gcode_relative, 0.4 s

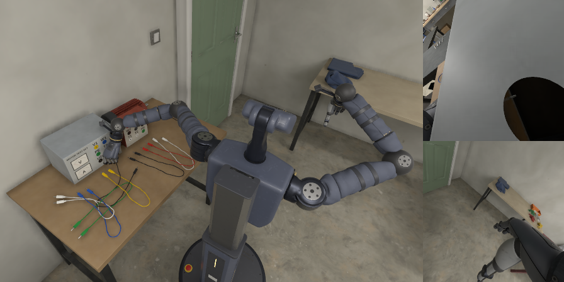R 506 -186 396, 0 0 -100, 100 0 0, 96, tips 15 -12 123, 21 106 124, 4 106 125, -13 107 122, -28 104 102. L -12 726 36, 19 5 -98, 98 5 20, 6, tips 18 -32 107, 18 -62 108, 7 -43 70, -10 -41 63, -22 -39 59. Base. Camera -623 -150 1107, 66 32 -68, 49 -87 7

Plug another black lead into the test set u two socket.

T2 G91 G1 X-0.4 Y-6.1 Z11.8 A0.0 B0.0 C0.0 S6.1
T2 M100 (thumb) 0.4 -0.9 -0.4
T2 M100 (index) 0.3 2.4 0.7
T2 M100 (middle) -0.7 0.4 4.2
T2 M100 (ring) 0.0 0.1 3.9
